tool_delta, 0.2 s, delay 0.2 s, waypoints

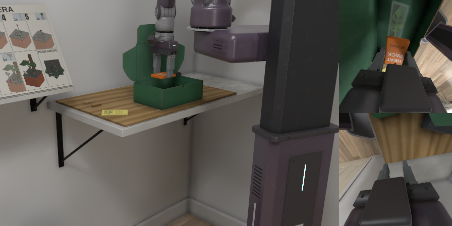R 193 249 1713, 0 100 0, -73 0 68, 39. L -15 309 1526, -1 100 -1, 75 0 -66, 55. Base. Camera 434, 1 29 96, 100 -3 0

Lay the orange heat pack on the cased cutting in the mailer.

R500500500500500501500 L542493505500501501497 B500500500
